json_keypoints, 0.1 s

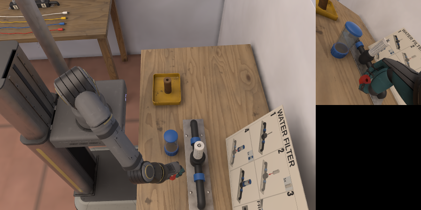R 363 -244 83, 0 0 -100, 91 41 0, 20, tips 13 21 105, 18 55 105, 3 54 106. Base. Camera 364 -583 1053, -4 55 -83, 100 -2 -6
{"arm": {"points": [362.0, -243.8, 202.8, 344.1, -252.6, 82.7, 380.9, -236.1, 82.8], "thumb": [12.8, 21.3, 104.5], "index": [18.0, 54.7, 105.3], "middle": [3.0, 53.8, 105.6]}, "base": [0.0, 0.0, 0.000]}

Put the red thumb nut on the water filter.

{"arm": {"points": [364.9, -241.5, 270.6, 354.6, -249.7, 150.7, 374.4, -233.9, 150.5], "thumb": [14.8, 43.1, 97.0], "index": [17.1, 39.8, 100.3], "middle": [3.6, 45.4, 102.5]}}
